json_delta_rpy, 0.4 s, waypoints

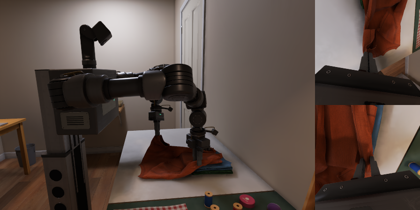R 554 -104 65, 0 0 -100, 49 -87 0, 16. L 366 100 129, 4 -34 -94, -41 -86 29, 2. Base. Camera 403 -848 468, -3 98 -18, 100 3 -2

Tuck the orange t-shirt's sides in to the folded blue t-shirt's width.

{"right": {"position": {"x": -3.7, "y": 4.7, "z": 0.3}, "rotation": {"roll": 0.0, "pitch": -0.2, "yaw": 0.0}, "grip": 0.03}, "left": {"position": {"x": -0.1, "y": -0.1, "z": 0.1}, "grip": 0.00}}
